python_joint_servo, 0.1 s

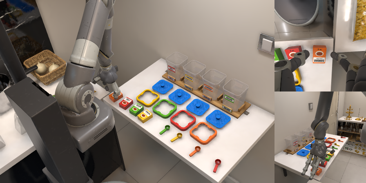R joints -15 41 24 128 -55 21 -7, 381 255 65, 0 5 -100, 11 99 5, 62, tips 0 -44 176, 30 124 157, 0 41 178, -30 122 159. Torso joints 907. Camera -301 -829 1193, 46 58 -67, 71 -70 -11
arm.servo_j([-0.254, 0.720, 0.427, 2.235, -0.964, 0.363, -0.130])
arm.gripper.move(0.062)
arm.move_thumb(0.000, -0.044, 0.176)
arm.move_index(0.030, 0.124, 0.157)
arm.move_middle(0.000, 0.041, 0.178)
arm.move_ring(-0.030, 0.122, 0.159)
torso.move(0.907)

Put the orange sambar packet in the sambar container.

arm.servo_j([-0.326, 0.772, 0.344, 2.218, -1.000, 0.291, -0.054])
arm.move_index(0.030, 0.125, 0.157)
arm.move_middle(0.000, 0.042, 0.178)
arm.move_ring(-0.030, 0.126, 0.156)
